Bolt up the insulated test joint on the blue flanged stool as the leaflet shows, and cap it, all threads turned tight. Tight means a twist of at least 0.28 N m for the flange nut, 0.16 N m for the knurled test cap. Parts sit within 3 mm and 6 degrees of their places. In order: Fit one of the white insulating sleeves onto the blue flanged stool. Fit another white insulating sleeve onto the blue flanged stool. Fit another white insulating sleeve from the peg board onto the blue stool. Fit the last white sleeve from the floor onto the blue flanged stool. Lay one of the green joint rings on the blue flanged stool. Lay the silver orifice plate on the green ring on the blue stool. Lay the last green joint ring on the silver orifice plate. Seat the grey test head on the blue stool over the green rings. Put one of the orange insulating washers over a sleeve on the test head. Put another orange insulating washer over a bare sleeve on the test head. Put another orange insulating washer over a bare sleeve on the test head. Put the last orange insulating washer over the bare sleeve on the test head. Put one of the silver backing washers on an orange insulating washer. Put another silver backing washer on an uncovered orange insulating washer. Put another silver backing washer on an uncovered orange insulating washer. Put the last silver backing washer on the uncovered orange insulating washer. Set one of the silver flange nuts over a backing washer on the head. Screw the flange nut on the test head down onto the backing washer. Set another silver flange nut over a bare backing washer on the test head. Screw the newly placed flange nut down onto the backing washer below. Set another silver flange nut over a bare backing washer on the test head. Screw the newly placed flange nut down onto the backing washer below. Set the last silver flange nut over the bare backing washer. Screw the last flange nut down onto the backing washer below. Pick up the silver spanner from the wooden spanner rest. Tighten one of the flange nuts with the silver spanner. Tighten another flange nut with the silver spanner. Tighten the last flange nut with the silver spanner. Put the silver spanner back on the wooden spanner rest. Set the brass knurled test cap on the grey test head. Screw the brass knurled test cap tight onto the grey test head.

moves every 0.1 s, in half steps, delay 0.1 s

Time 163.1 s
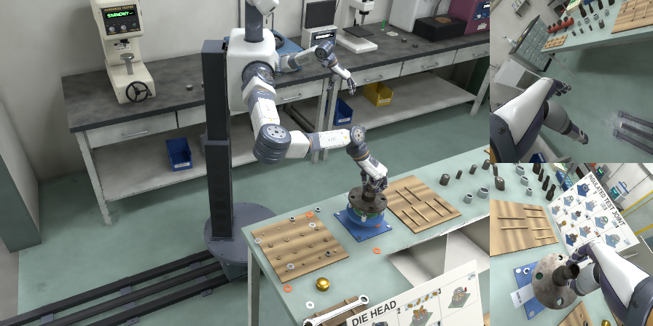C537 R611730512500600500588500452024t506527623i522565625m508567626r490543556l478541551e515663486 L617723683500600500405500530096t515512623i521394624m504394625r487393622l472396602e542715740

Rt514542480m497477488
hold
hold
Rt511543479i498478491
hold
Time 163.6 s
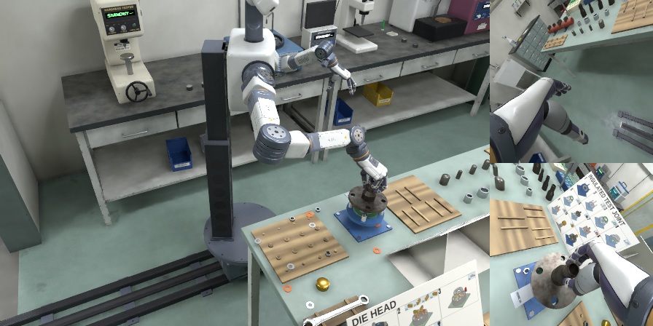C537 R611730512500600500588500452024t513526624i523566626m503563624r490543556l478541551e515663486 L617723683500600500405499530096t515512623i521394624m504394625r487393622l472396602e542715740

R497490501t507543479i497476490m503481490
hold
R496490503500502500500m501483491
hold
hold
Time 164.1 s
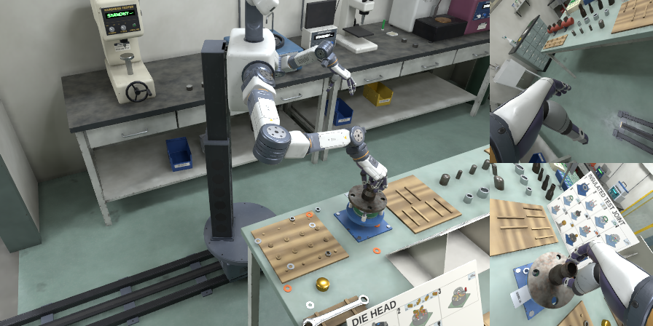C537 R610731512500600500588500452024t514526624i524567626m507564625r490543556l478541551e515663486 L617723683500600500405499530096t515512623i521394624m504394625r487393622l472396602e542715740

hold
R499488502499504497500
R497490501499510497500
R496490500498518495500
R494492499496522494500
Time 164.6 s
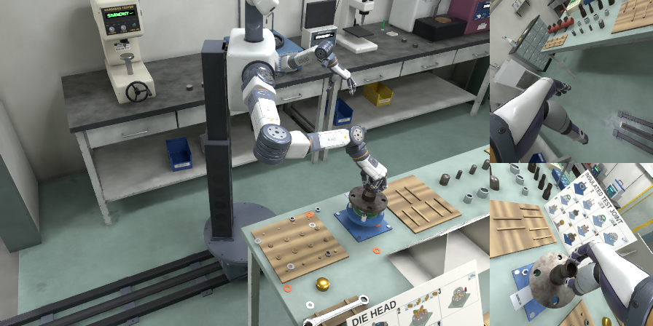C537 R610731511501600499585499448024t513526624i524567626m507564625r490543556l478541551e516664486 L617723683500600500405499530096t515512623i521394624m504394625r487393622l472396602e542715740

R494494499496522494500
R493498501497518496500t509543479i496475490
R495502502499512497500
R496508503
R499512502
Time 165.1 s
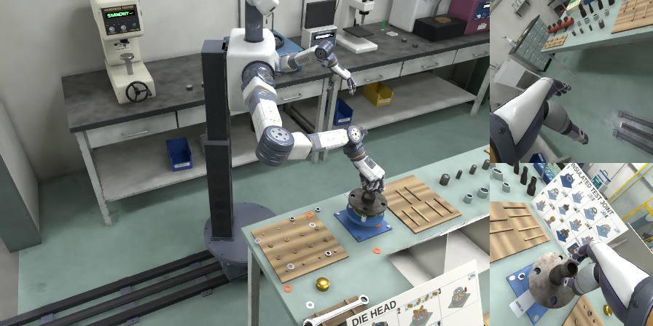C537 R610733511505600497577494436024t516526624i521567626m506563624r490543556l478541551e518666487 L617723683500600500405500530096t515512623i521394624m504394625r487393622l472396602e542715740

R496514503
R497520501
R499524502
R499528502
R499532502
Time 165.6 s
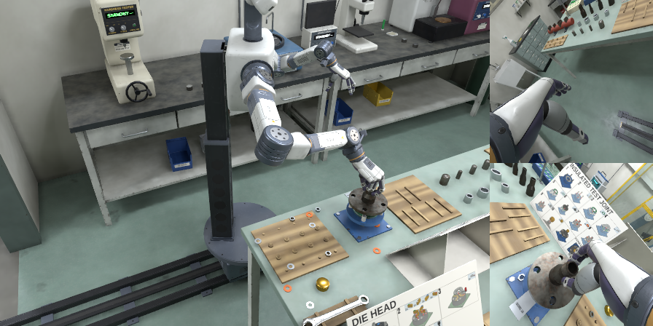C537 R610734511507600496576493436024t516526624i521567626m506563624r490543556l478541551e518666487 L616723683500600500405500530096t515512623i521394624m504394625r487393622l472396602e542715740

R499540502t504543478i500477491m499482491
R499544502
hold
R499534506
R500526509t512530485i495475491m500491497
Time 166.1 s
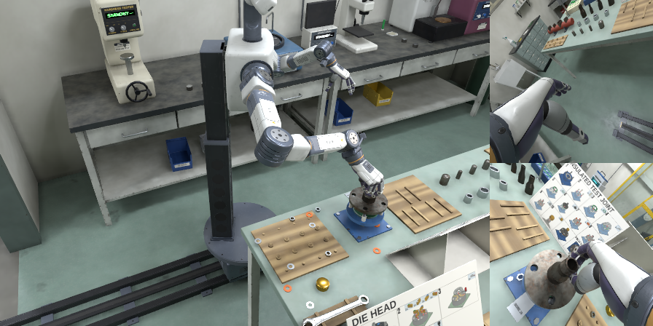C537 R610737509507600496576492435000t507544617i525563624m505554619r490543556l478541551e518667487 L616723683500600500405500530096t515512623i521394624m504394625r487393622l472396602e542715740

Rt512526487
hold
Rt512526486i496476491m497486494
Rm497485494
Rt511527485i496476491
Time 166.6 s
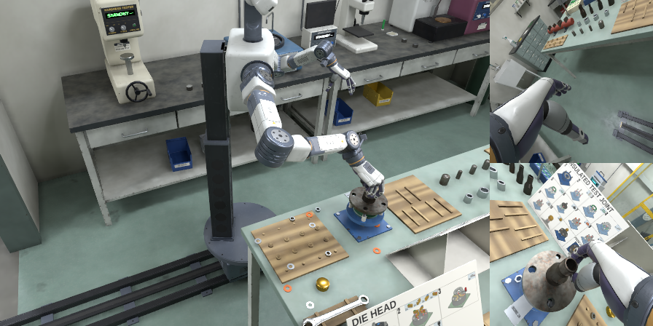C537 R610737508508600495575491435000t509546619i525561625m508555622r490543556l478541551e518667487 L616722683500600500405500530096t515512623i521394624m504394625r487393622l472396602e542715740

Rt511528484i494476491m497484492
Ri492477491m500483491
Ri489481492
R495516524503496508500t507517491i490484494m501486493
R497508516504496511500t506511495i494486495m501489495
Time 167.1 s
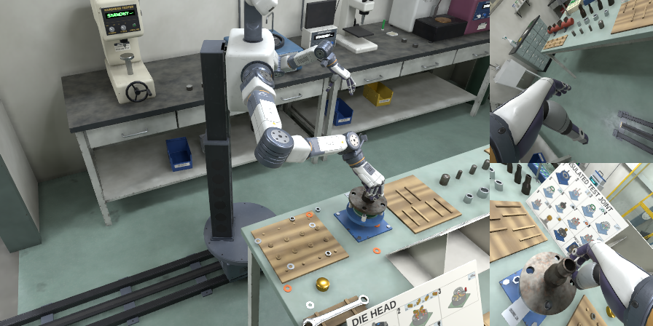C537 R610737508508600496575491434000t511551618i524558625m504555623r490543556l478541551e518667487 L616722682500600500405500530096t515512623i521394624m504394625r487393622l472396602e542715740

R501508507506498512500t506508497i499488496m501490496
R504500502507500512500t504499501i499493498m500496498r500500503l500500502
R501494498t503487505i500502500m501504501r500498505l501498507
R494492495503500508500t502483505i500505500m501507501r500497508l500499505
R490492493t502481505i501509501m501508501r500498506l500499503
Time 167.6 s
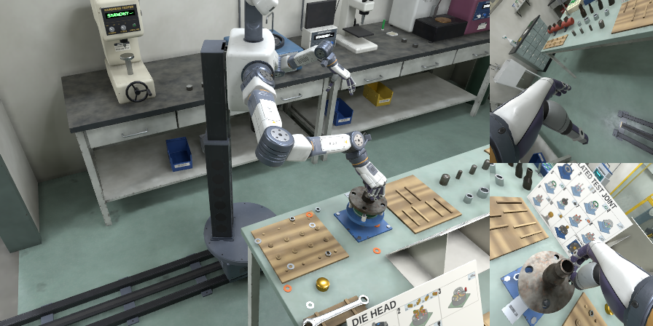C537 R610735507502600500575499434004t513539622i523558624m506559625r490541561l479540556e518666487 L617723683500600500405500530096t515512623i521394624m504394625r487393622l472396602e542715740

R488494492t503485503i501506501r500499505l500500502
Rt502489501i500505501m500505501r500500502
R495502497t500497499i500503500m500504500r500500501
Rt499501499l500500501
Rt499503500m500501500
